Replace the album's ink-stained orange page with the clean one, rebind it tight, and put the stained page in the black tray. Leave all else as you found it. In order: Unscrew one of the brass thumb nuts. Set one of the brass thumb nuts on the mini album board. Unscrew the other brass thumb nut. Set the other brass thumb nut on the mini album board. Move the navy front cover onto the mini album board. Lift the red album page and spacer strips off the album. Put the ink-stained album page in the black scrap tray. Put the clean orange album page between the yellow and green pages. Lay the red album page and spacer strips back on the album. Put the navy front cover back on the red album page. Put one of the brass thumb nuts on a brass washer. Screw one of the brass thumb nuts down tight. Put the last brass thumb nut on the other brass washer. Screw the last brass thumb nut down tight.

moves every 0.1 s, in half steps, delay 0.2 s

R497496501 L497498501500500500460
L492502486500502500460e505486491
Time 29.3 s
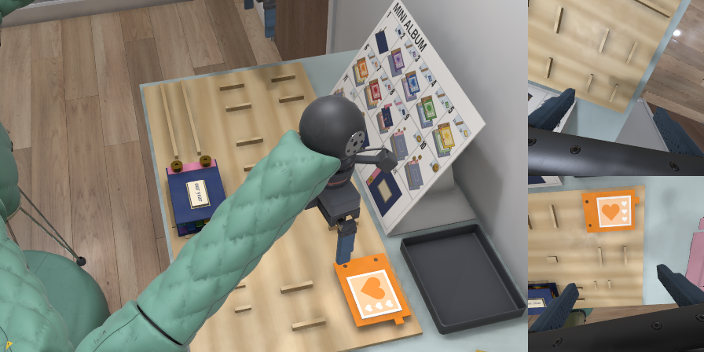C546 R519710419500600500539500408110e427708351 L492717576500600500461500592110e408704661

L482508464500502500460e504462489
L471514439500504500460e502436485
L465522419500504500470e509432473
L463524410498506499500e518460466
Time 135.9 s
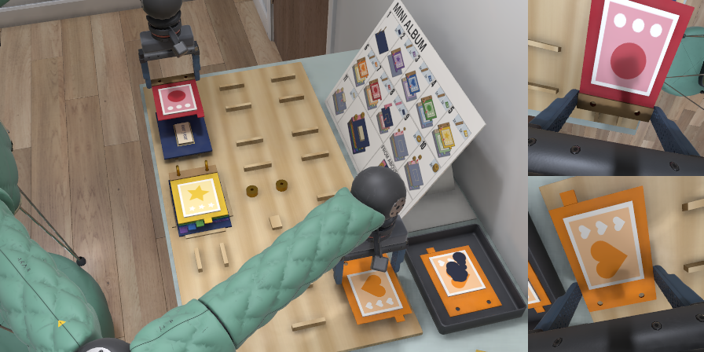C546 R541760435500600500403500478099e439714360 L443746560500600500403500477100e393699675

R456452532
R432474548
R416492559e491498492
R410498561e491498492
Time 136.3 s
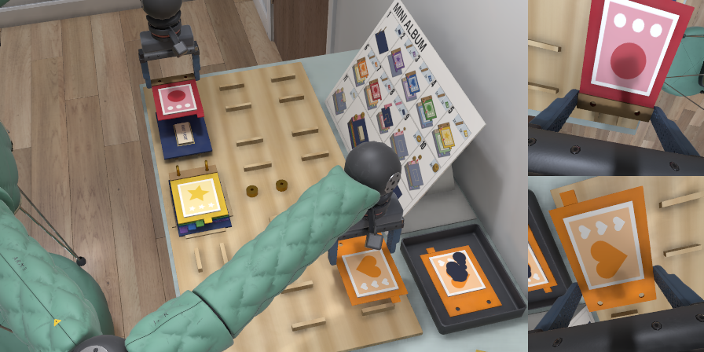C546 R536748438500600500403500478099e439712360 L443746560500600500403500477100e393699675

R409498562502500501500e497496498
R409498562
R408496564
R408498564
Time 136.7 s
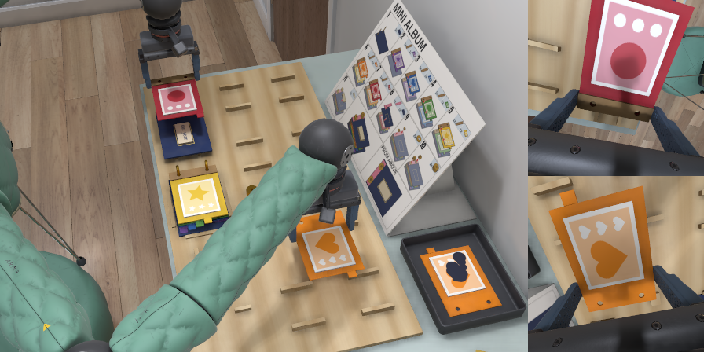C546 R518747451501600499403500478099e436711358 L443746560500600500403500477100e393699675

R409498562
R408496564
R409496562
R408498564
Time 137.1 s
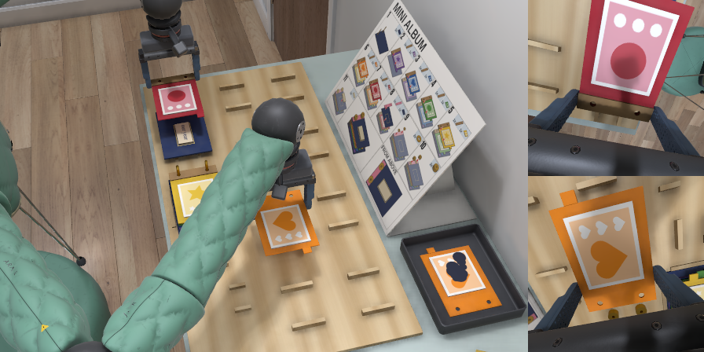C546 R499747464501600500403501478099e435711357 L443746560500600500403500477100e393699675

R412498562e526496523
R408496564e530488527
R408496564
R411498564
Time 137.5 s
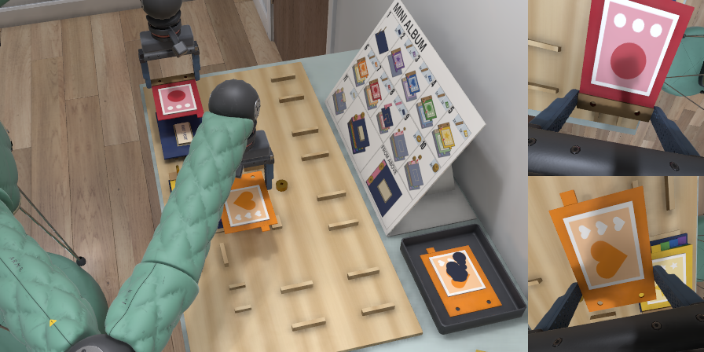C546 R483747476500600500403500478099e439711360 L443746560500600500403500477100e393699675

R421504555
R443516538
R466518522502498501500
R486508508
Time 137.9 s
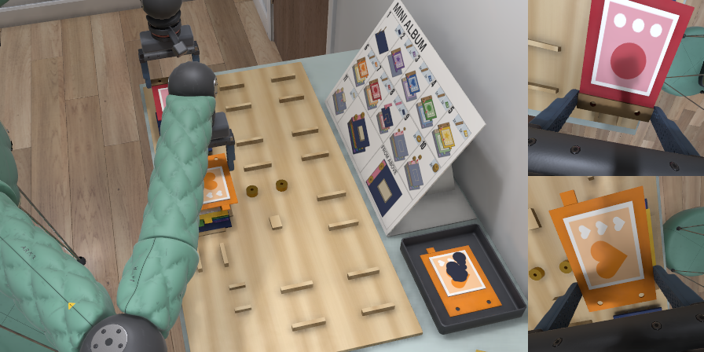C546 R463748490500600500403500478099e446709367 L443746560500600500403500477100e393699675

hold
hold
R499498502
R498500503
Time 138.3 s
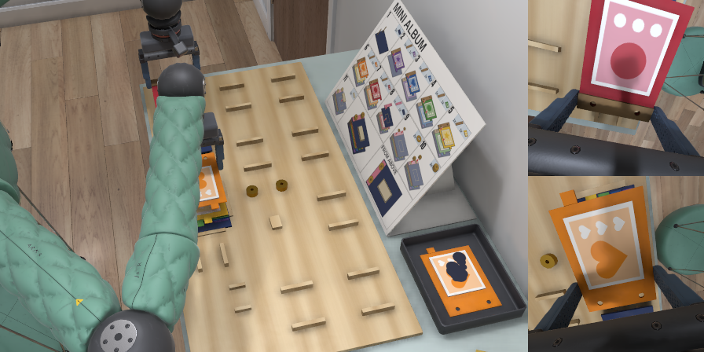C546 R459750493500600501403500477099e448710368 L443746560500600500403500477100e393698675

R499506502
R497512501
R497508501
hold
hold
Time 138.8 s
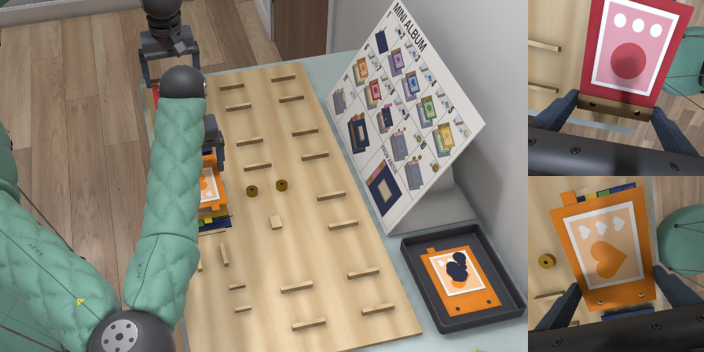C546 R459752493500600500403500477099e448710369 L443746560500600500403500477100e393699675

R497512501
R497526501
R497526501
R497516501
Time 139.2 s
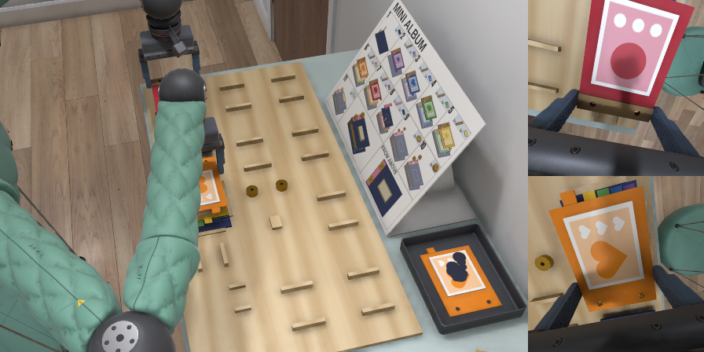C546 R459755493500600501403500477099e448711368 L443746560500600500403500477100e393698675

hold
hold
hold
R499498502500500500514
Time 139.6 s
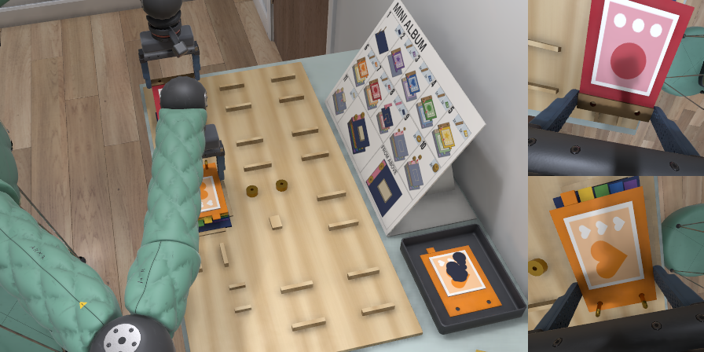C546 R459758493500600500403500477099e447712368 L443746560500600500403500477100e393698675

hold
hold
hold
R497488501
R497474501
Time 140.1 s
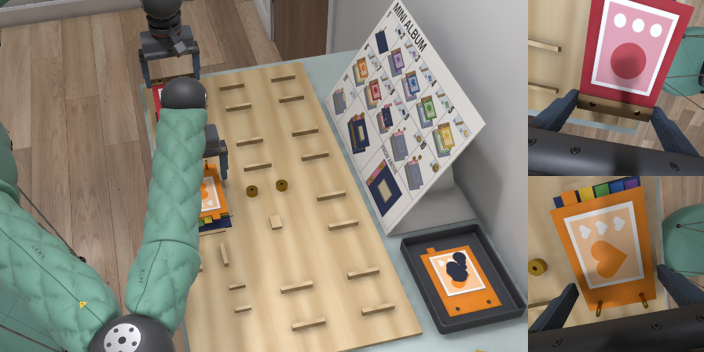C546 R459758493500600500403500477110e447713368 L443746560500600500403500477100e393698675

R497464501e505486508
R497460501e505484508
R497452501e505482508
R497440501
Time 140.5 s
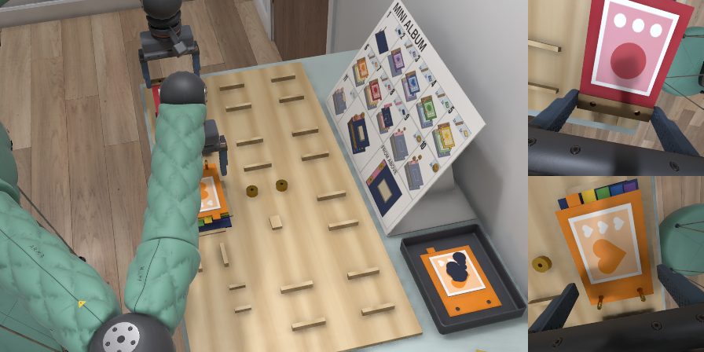C546 R459754493500600501403500477110e448711368 L443746560500600500403500477100e393698675

R501434494
R506434478
R515450451
R525474422
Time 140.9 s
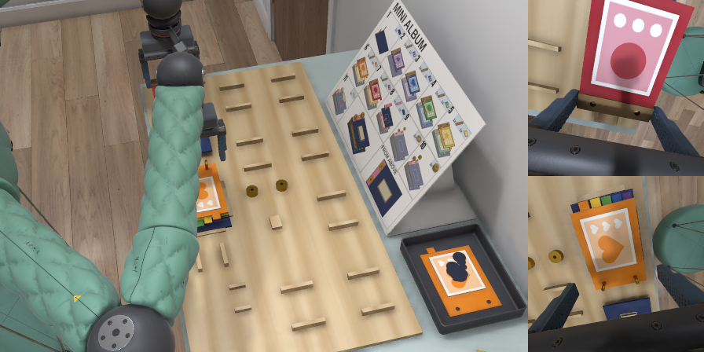C546 R459743492500600501403500477110e447707369 L443746560500600500403500477100e393699675

R532492403 L500498484
R533498401 L508498456
R537498399 L516498426
R536498400 L521498406
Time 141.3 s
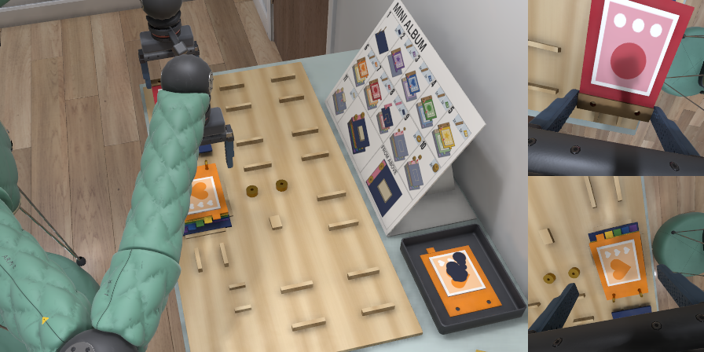C546 R464737478500600501403500477110e436708358 L443746559500600500403500477100e394699674

R536498400 L524496393
R536496400 L522496388e576494403
R534496404 L523496390e569492399
R533496401498502499500 L524498389e566498397
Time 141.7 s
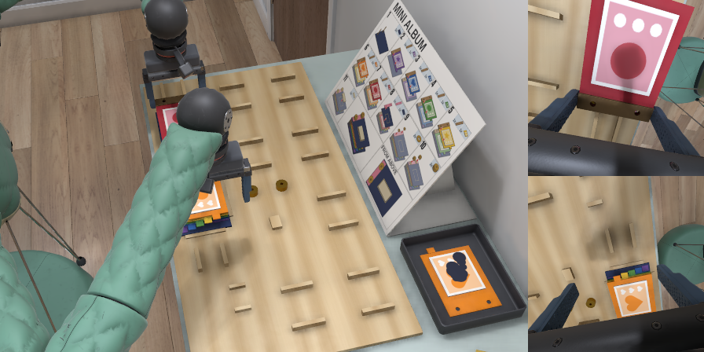C546 R472737458500600501403500477110e418712346 L447746543500600500403500477100e409698659

R533496401 L523498390e560500396
R537494399 L524496389
R532496407 L520504403
R525498426e477508488 L514518429
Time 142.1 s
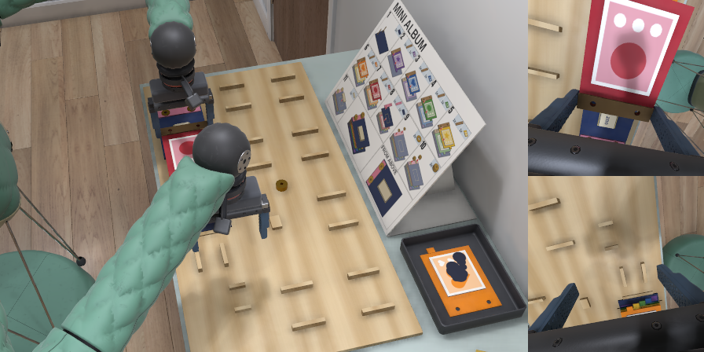C546 R480737434500600501403500477110e405713339 L453746516499600500403500477100e422695637

R516496454e490508494 L506522462
R507494481e498506499 L501512487
hold
hold
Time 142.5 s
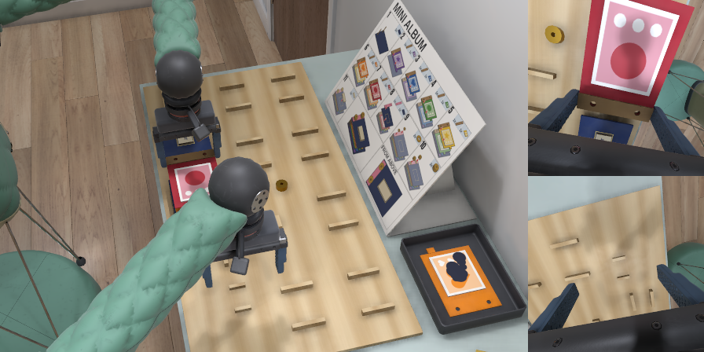C546 R486737419499600501403500477110e397715336 L457749500500600500403500477100e429697623

hold
hold
hold
hold
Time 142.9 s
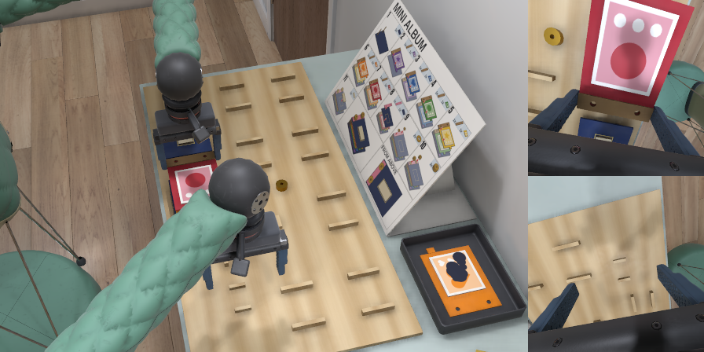C546 R487737417500600500403500477110e397715336 L457750499500600500403500477100e429697622

L499498502
L499500502
L497506501
L497510501
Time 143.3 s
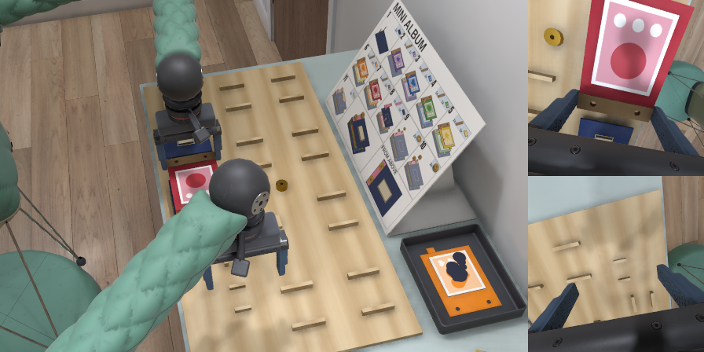C546 R487737417500600500403500477110e397715336 L457750499500600500403500477100e429697622

L497508501
hold
L497496501
hold
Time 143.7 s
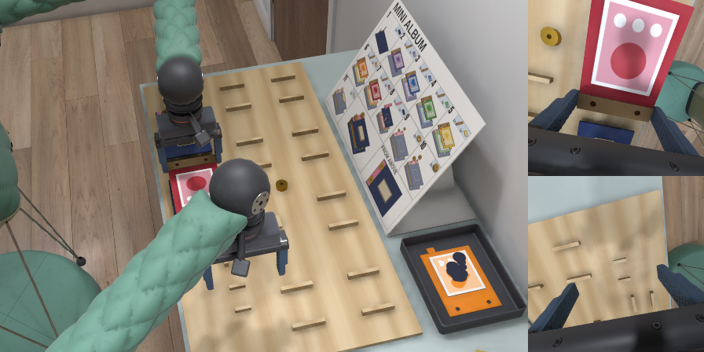C546 R487737417500600500403500477110e397715336 L457752499500600500403500477100e429698622

hold
hold
L497510501
L497522501
L497522501
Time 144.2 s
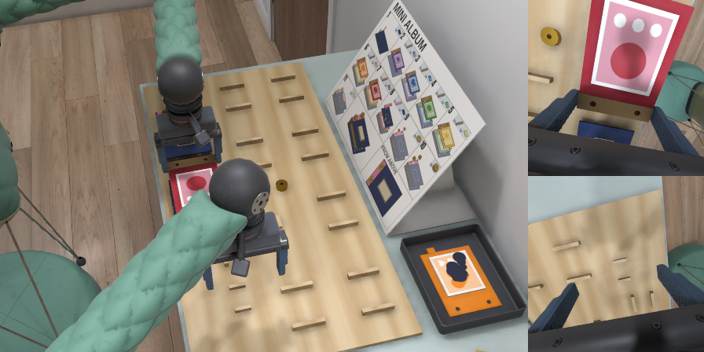C546 R487737417500600500403500477110e397715336 L457752499500600500403500477100e429698622

L497514501
hold
hold
hold
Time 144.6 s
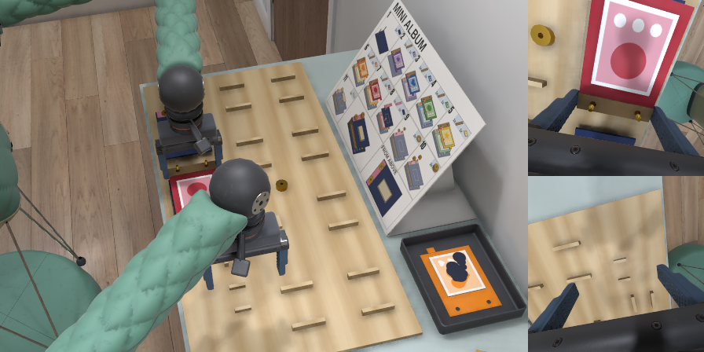C546 R487737417500600500403500477110e397715336 L457757499500600500403500477100e429701622

L499498502500500500514
hold
hold
hold
L497482501
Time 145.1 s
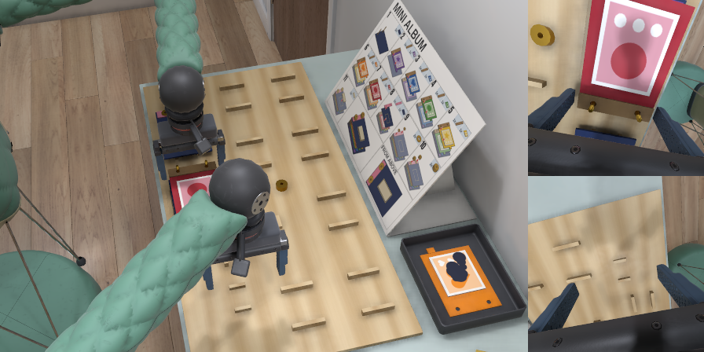C546 R487737417500600500403500477110e397715336 L457757499500600500403500477110e430701622

L497458501
L494446515
L486450543
L481466575
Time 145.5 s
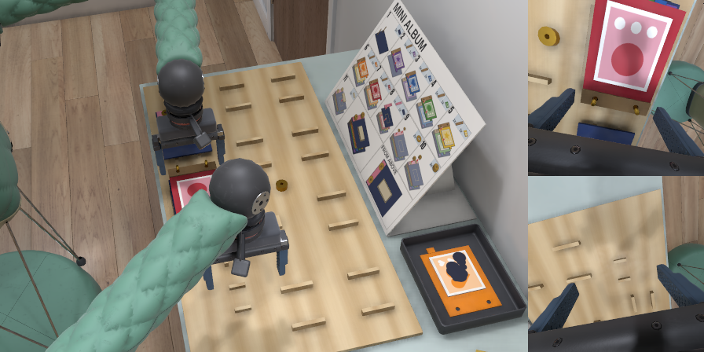C546 R487737417500600500403500477110e397715336 L457752499500600500403500477110e429699622

L477484598
L473494607
L473498612
L472498609
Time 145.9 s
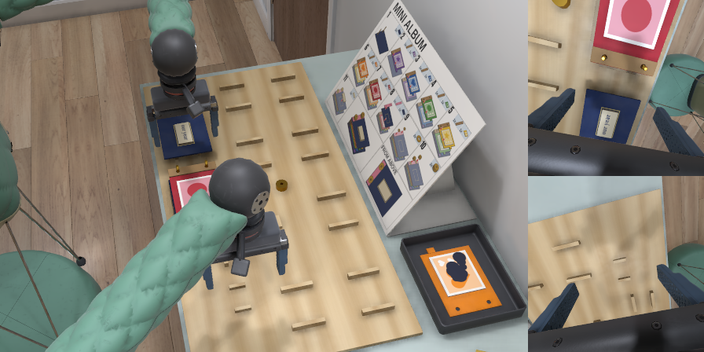C546 R487737418500600500403500477110e397715336 L453746516500600500403500477110e423696635

L473502607e440510590
L477516589
L484536554
L492540521
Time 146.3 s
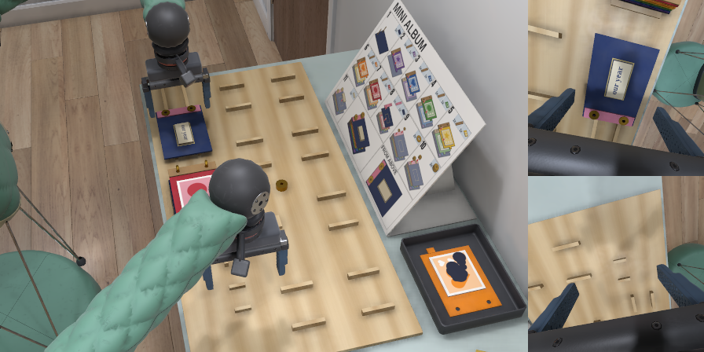C546 R487737417500600500403500478110e397715335 L448747539500600500403500477110e410698656

L499520506
hold
hold
hold
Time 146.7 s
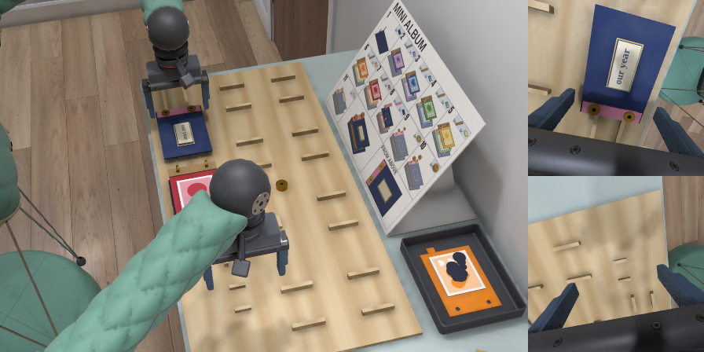C546 R487737417500600500403500477110e397715335 L447753543500600500403500477110e406702662

L497514501500502500500
L497532501
L497542501
L497536501
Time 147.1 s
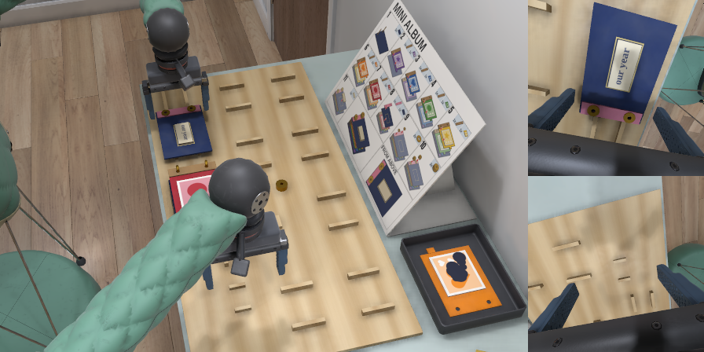C546 R487737417500600500403500477110e397715336 L447754544500600500403500477110e406702663

L497520501
L497504501
L497498501
hold
